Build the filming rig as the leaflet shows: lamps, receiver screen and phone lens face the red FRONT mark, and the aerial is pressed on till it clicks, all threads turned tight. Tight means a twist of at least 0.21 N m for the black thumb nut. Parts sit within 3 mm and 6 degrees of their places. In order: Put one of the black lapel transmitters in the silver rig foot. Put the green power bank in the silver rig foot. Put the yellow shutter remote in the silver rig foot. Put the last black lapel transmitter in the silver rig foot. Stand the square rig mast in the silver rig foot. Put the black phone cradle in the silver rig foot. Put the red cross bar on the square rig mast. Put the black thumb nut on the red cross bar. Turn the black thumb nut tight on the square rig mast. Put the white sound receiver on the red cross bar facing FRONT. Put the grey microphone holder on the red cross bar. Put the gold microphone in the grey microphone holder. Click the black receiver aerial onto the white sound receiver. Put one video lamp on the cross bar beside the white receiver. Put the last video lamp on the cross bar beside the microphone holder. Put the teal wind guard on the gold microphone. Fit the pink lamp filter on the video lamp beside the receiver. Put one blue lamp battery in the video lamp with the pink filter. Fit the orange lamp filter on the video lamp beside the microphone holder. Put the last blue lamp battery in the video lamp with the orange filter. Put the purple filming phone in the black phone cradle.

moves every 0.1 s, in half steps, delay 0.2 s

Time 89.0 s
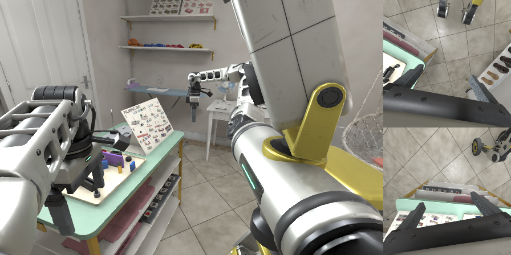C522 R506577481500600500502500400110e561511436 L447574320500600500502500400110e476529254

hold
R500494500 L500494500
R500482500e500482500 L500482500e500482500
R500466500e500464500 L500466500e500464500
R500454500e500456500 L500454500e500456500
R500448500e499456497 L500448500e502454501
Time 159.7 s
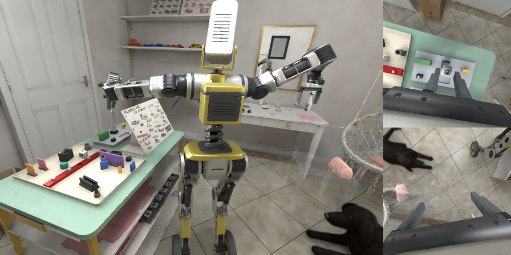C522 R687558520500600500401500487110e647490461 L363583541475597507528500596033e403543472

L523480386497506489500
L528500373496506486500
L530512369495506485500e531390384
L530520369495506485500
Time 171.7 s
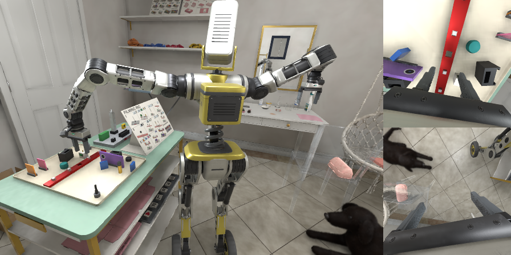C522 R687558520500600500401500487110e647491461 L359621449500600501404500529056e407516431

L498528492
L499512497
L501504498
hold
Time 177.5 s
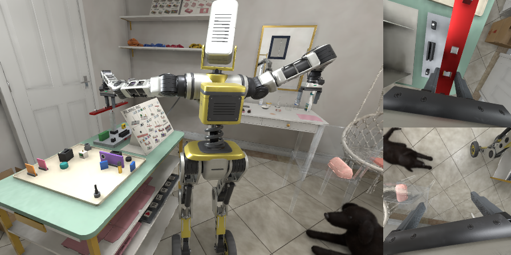C522 R687558520500600500401500487110e648490461 L363585542500600500404500528036e408542487

L500508500
L500508500
L500506500
L500508500
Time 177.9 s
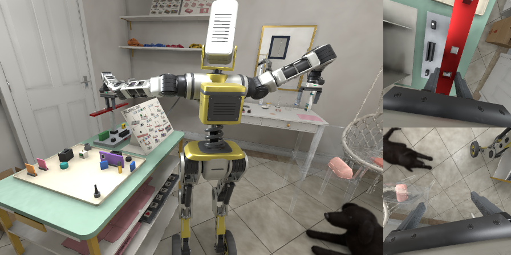C522 R687558520500600500401500487110e648490461 L363587542500600500404500528036e408543487

L500508500
L501508498
L501508498
L500506500
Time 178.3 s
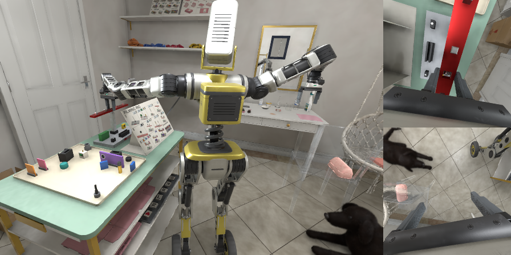C522 R687558520500600500401500487110e648490461 L363590542500600500404500528036e408544487

L502506501
L502508501
L500508500
L500506500
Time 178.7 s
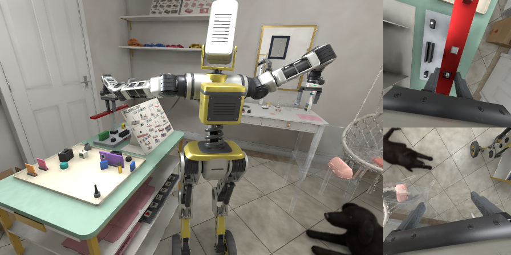C522 R687558520500600500401500487110e648490461 L363592542500600500404500528036e408545487

hold
hold
L500502500500498500510
L500502500500498500507
L500500500500500500500
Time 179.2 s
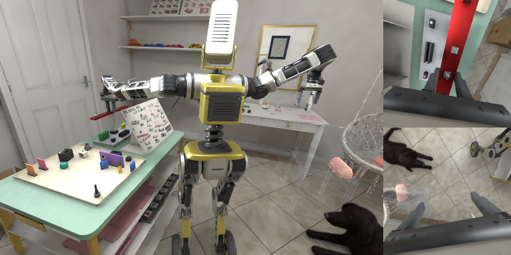C522 R687558520500600500401500487110e648490461 L363593542500600500404500528036e408545487

L500500500
hold
hold
L501486498
L501470498
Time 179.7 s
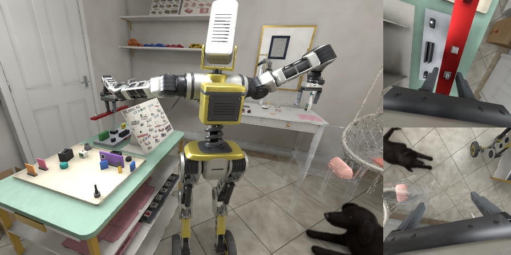C522 R687558520500600500401500487110e648490461 L363593542500600500404500527043e408545487

L502444497
L504422489500502500509
L513420461500506500500
L521432433500512500500
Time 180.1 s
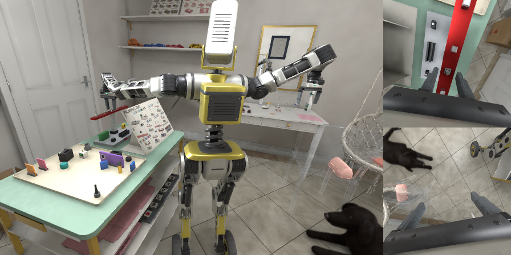C522 R687558520500600500401500487110e648490461 L363586542500600500404500528043e407543486

L526458408500516500500e470474378
L534484395500518500500e477440350
L539494393498520499500e495400351
L540496396499520497500e517380373
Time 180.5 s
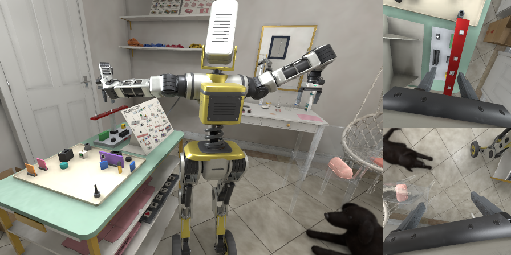C522 R687558520500600500401500487110e648490461 L367572529499600500406499535052e402538469

L542502393500518496500e536392384
L545508383500518496500
L551518381499520497500
L557534387501522498500
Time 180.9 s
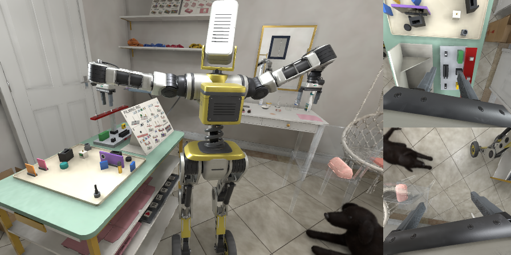C522 R687558520500600500401500488110e647490461 L376571505499600500413499549052e404515439

L564552399501520498500
L568568412498518499500e551484437
L570582428498516499500
L572594445499514497500
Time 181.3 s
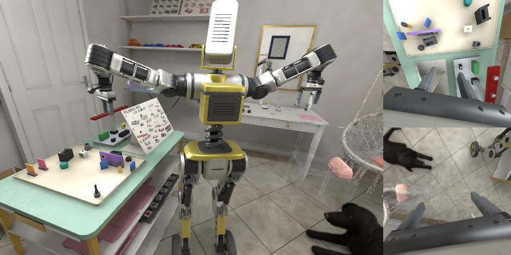C522 R687558520500600500401500487110e648490461 L388579481499600500421499561052e418502418

L572600456498514499500
L571602463500512500500e489512507
L564604470500510500500e474526513
L550604478500508500500
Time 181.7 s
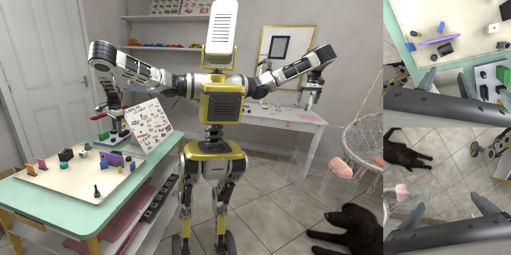C522 R687558520500600500401500488110e648490461 L404599467500600500429500570052e423501413

L532594484
L517576491500502500500
L505552496
L501528498
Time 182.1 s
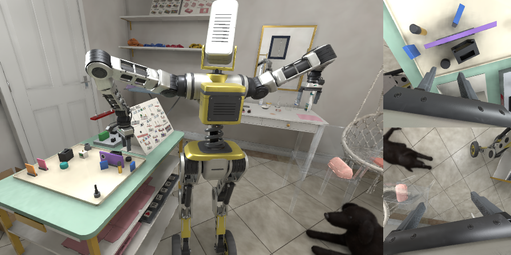C522 R687558520500600500401500487110e648490461 L415622462500600500433500574052e415509418

L500510500
hold
hold
hold
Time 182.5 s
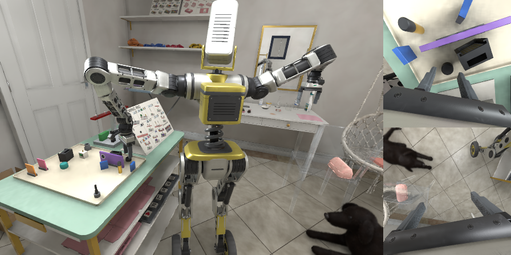C522 R687558520500600500401500487110e648490461 L416630462500600500433500575052e411514422

L498510499
L498520499
L500530500
L500536500
L500526500
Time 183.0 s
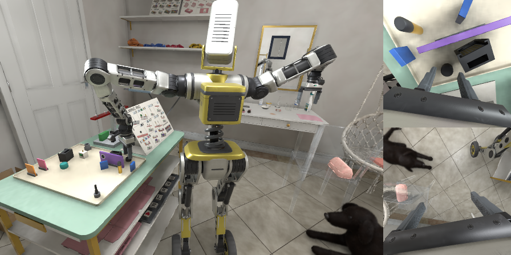C522 R687558520500600500401500487110e648490461 L416632461500600500433500575052e410516423

L500512500
hold
hold
L500500500500500500460
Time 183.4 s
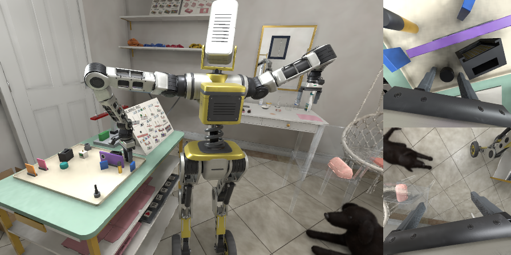C522 R687558520500600500401500487110e648490461 L416637461500600500434500575052e408520427

L500500500500500500460
L500500500500500500466
hold
hold
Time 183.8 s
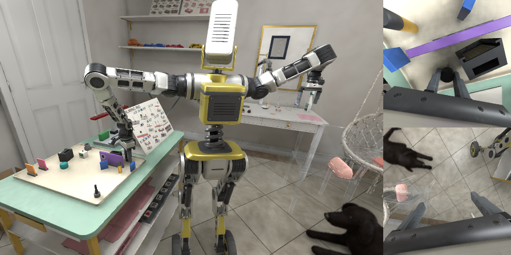C522 R687558520500600500401500487110e648490461 L416637461500600500433500575029e408520427

hold
L500486500
L500468500
L497442501
L491420504500498500500
L481404509500494500500
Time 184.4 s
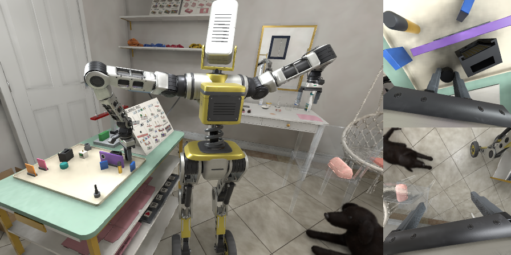C522 R687558520500600500401500487110e648490461 L416634461500600500433500575029e409517424

L471396513500492500500e549446459
L458394520500490500500e545460466
L447396527501486498500e534474478
L433400535501482498500e516488489
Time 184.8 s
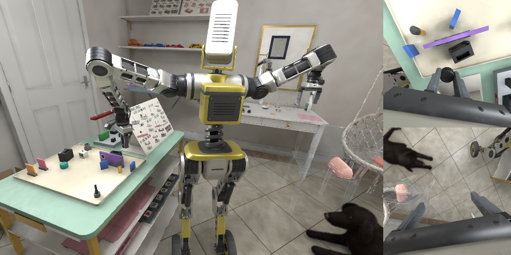C522 R687558520500600500401500487110e648490461 L412614463499600500431500572029e419505416

L425404544500480500500e498498503
L423412557500476500500e477506524
L425424569500472500500e460514541
L429438586500470500500
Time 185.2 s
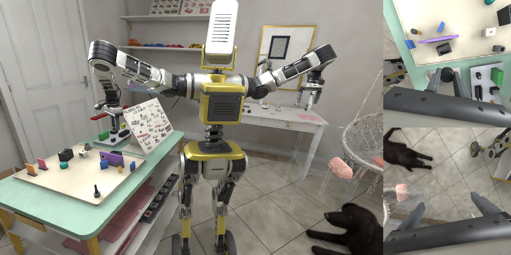C522 R687558520500600500401500488110e648490461 L398591471500600500422500563029e423501413

L433454598500468500500
L441470609500466500500
L448484616501466503500
L456494615501468503500e451588596
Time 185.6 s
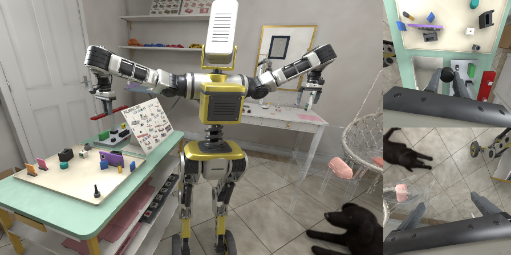C522 R687558520500600500401500487110e648490461 L382577489501600500410501544029e412505426

L460500611501470503500
L461502607501470503500
L460506604502468501500
L466506601500470500500
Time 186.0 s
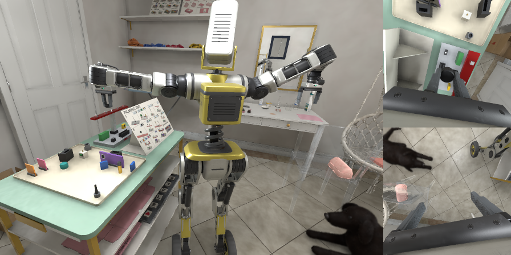C522 R687558520500600500401500487110e648491461 L372574514500600500402500521029e401524448

L469504596499474502500
L477508575500480504500
L485524545500488504500
L490530522
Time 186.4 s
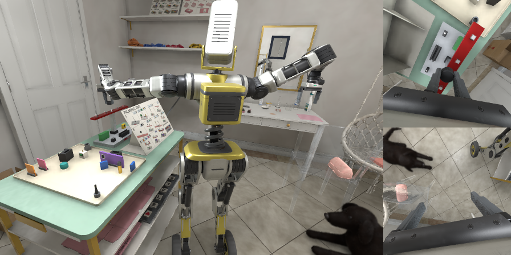C522 R687558520500600500401500487110e647490461 L365575535502600500400502499029e404541479

L493520508
L496510502
L500506500
L500506500
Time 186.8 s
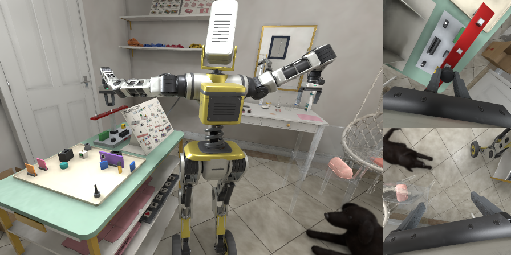C522 R687558520500600500401500487110e648490461 L363581542501600500400501493029e407541487

hold
L500502500
hold
hold
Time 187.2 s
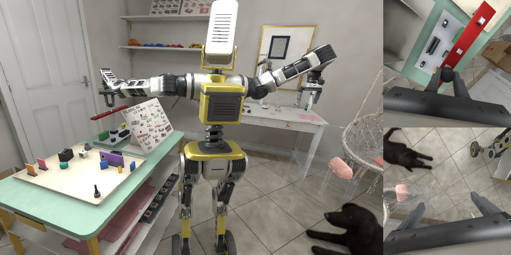C522 R687558520500600500401500488110e648490461 L363582542500600500400500493029e407541487

hold
L500502500
L499504502
L501508503
L502510501
L500510500
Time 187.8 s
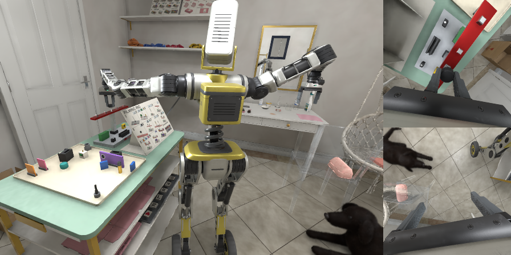C522 R687558520500600500401500487110e648490461 L363583542500600500400500493029e407541487

L498508499
L500510500
L500510500
L500508500
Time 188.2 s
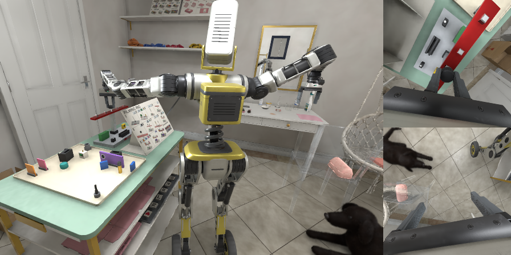C522 R687558520500600500401500487110e648490461 L363585542500600500400500493029e407542487

L500510500
L500510500
L500510500
L500508500
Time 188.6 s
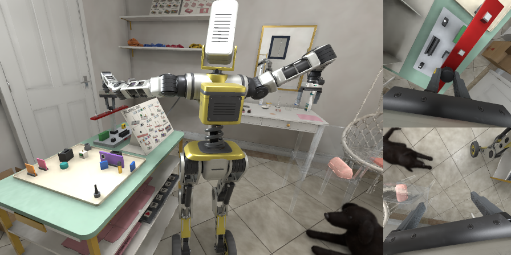C522 R687558520500600500401500487110e648490461 L363587542500600500400500493029e408543487

L500508500
L500508500
hold
hold
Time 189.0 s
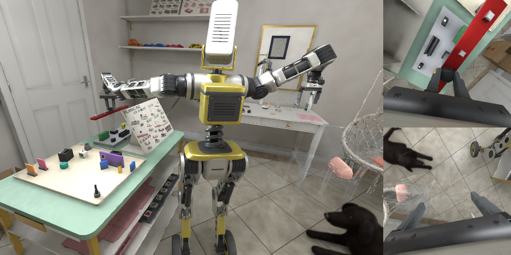C522 R687558520500600500401500487110e648490461 L363589542500600500400500493029e408544486

L500506500500526500500
L500506500500556500500
L502506501500580500500
L502506501500598500500
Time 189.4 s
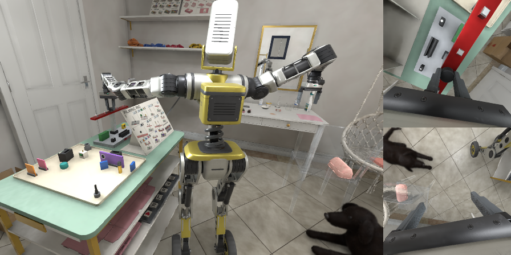C522 R687558520500600500401500487110e648490461 L363589542500600500400500507029e408544486

L502506501500606500500
L502506501500606500500
L502506501500606500500
L502506501500608500500
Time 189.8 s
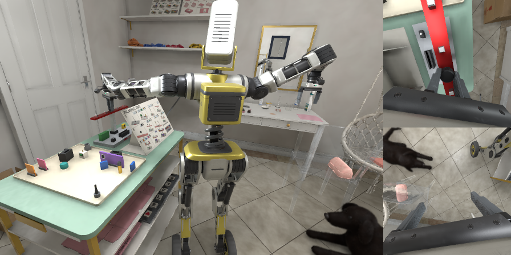C522 R687558520500600500401500487110e648490461 L363589542500600500430500572029e407543486

L502506501498608499500
L502504501498606499500
L502504501500606500500
L503504499498606499500
